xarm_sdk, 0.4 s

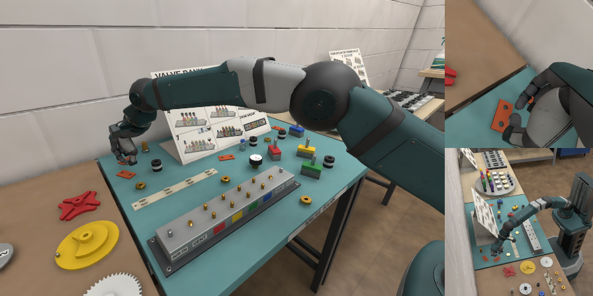R 791 229 40, -1 9 -100, 99 16 0, 3, tips 18 32 107, 19 56 108, 6 44 74. Base. Camera 237 397 360, 62 -63 -47, -72 -69 -2
arm.set_servo_cartesian([790.9, 228.8, 40.4, 179.9, -5.2, 99.0])
arm.set_gripper_position(26)
arm.move_thumb(17.7, 31.9, 106.7)
arm.move_index(18.9, 56.1, 108.1)
arm.move_middle(6.3, 43.6, 74.5)
base.move(0.0, 0.0, 0.0)

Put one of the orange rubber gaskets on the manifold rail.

arm.set_servo_cartesian([793.7, 231.9, 34.7, 179.7, -0.8, 105.4])
arm.set_gripper_position(305)
arm.move_thumb(14.0, 12.7, 112.1)
arm.move_index(15.0, 81.5, 113.1)
arm.move_middle(6.2, 43.7, 74.7)
